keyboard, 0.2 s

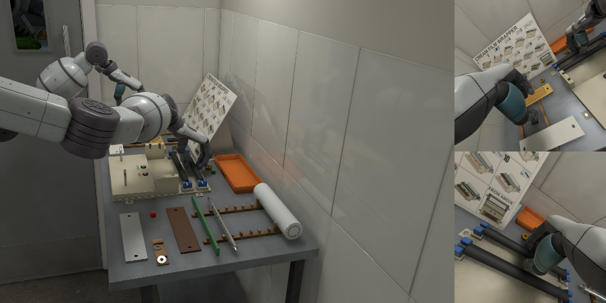R -92 634 1365, 1 100 -1, 96 -1 29, 26, tips 21 33 153, 34 79 154, 9 79 155. L -363 506 1575, 0 100 0, -95 0 -30, 41, tips 21 -28 153, 33 -89 154, 9 -89 154. Base. Camera 1476, 2 39 92, 100 -5 0

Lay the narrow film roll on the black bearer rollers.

R> z6 thumb 0 2 0 L> x1
